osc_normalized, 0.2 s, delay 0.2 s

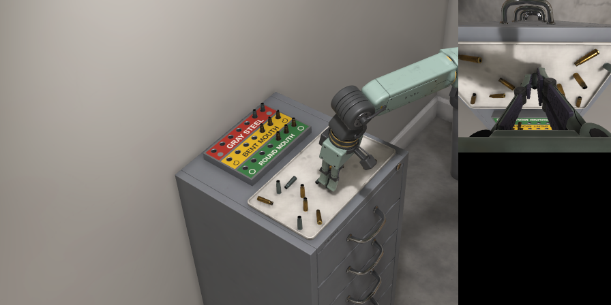R 617 16 820, 23 0 -97, 0 100 0, 10. Base. Camera -59 950 1998, 54 -50 -68, -74 -66 -10

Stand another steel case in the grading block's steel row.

[0.013, -0.002, 0.119, 0.000, 0.000, 0.000, 0.89, 0.000, 0.000, 0.000]
